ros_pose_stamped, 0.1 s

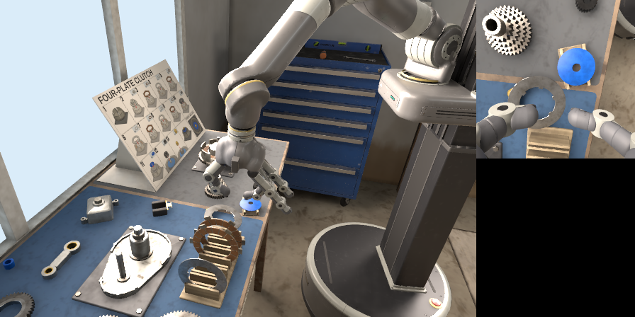R 595 414 70, 2 -8 -100, -99 10 -3, 33, tips 0 -32 159, 30 124 157, 0 24 160, -30 124 158. Camera 548 1079 570, 6 -86 -51, -99 -10 4
pose: {position: {x: 0.5951, y: 0.4140, z: 0.0701}, orientation: {x: 0.668, y: -0.743, z: 0.036, w: 0.019}}
gripper: {position: 0.0326}
thumb: {thumb_x: 0.0000, thumb_y: -0.0317, thumb_z: 0.1591}
index: {index_x: 0.0303, index_y: 0.1244, index_z: 0.1571}
middle: {middle_x: 0.0000, middle_y: 0.0242, middle_z: 0.1599}
ring: {ring_x: -0.0303, ring_y: 0.1241, ring_z: 0.1575}

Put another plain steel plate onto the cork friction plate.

pose: {position: {x: 0.5929, y: 0.4248, z: 0.0592}, orientation: {x: 0.660, y: -0.751, z: 0.018, w: 0.007}}
gripper: {position: 0.0305}
thumb: {thumb_x: 0.0000, thumb_y: -0.0278, thumb_z: 0.1582}
index: {index_x: 0.0303, index_y: 0.1246, index_z: 0.1559}
middle: {middle_x: 0.0000, middle_y: 0.0256, middle_z: 0.1597}
ring: {ring_x: -0.0303, ring_y: 0.1245, ring_z: 0.1570}
